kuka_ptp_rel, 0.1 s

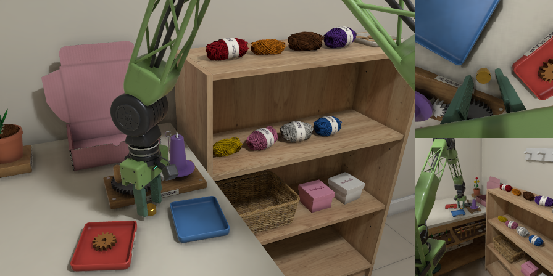R joints 1 39 115 0 25 6, 772 -14 15, 0 0 -100, 12 99 0, 44. Torso joints 570. Base. Camera 408 573 531, 32 -84 -45, -94 -35 -1

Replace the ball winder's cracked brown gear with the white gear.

PTP_REL {A1 -0.09, A2 0.24, A3 0.10, A4 -0.03, A5 -0.36, A6 0.11}
